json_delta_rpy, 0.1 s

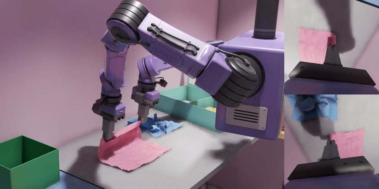R 484 -103 94, 12 -3 -99, -98 16 -13, 3. L 518 93 91, 12 -4 -99, 98 -16 13, 1. Base. Camera -162 1193 625, 43 -86 -29, -89 -45 2

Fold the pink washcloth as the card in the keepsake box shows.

{"right": {"position": {"x": -11.1, "y": 2.1, "z": -1.7}, "rotation": {"roll": -0.2, "pitch": -1.5, "yaw": -0.2}, "grip": 0.04}, "left": {"position": {"x": -10.4, "y": 2.6, "z": -1.6}, "rotation": {"roll": -0.2, "pitch": -1.5, "yaw": -0.3}, "grip": 0.00}}
